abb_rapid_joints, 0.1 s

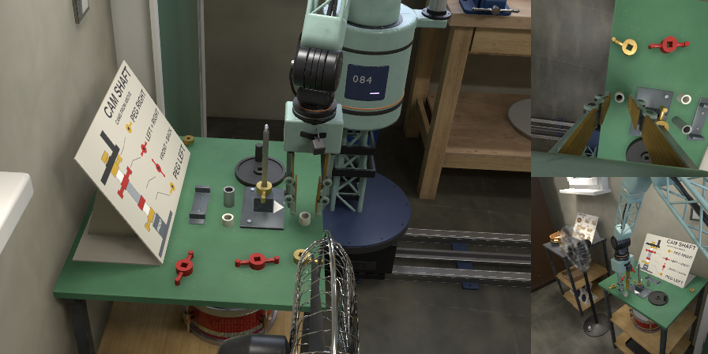R joints 15 48 104 0 29 -14, 778 -198 56, 0 0 -100, -1 -100 0, 44. Torso joints 153. Camera 1955 -280 979, -81 -1 -59, -3 100 3
MoveAbsJ [14.8,47.6,103.9,-0.3,28.6,-13.9], vmax, fine, tool0;
g_MoveTo 44.1;
Set_torso [152.7];

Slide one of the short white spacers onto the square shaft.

MoveAbsJ [14.8,48.2,103.8,-0.1,28.1,-14.1], vmax, fine, tool0;
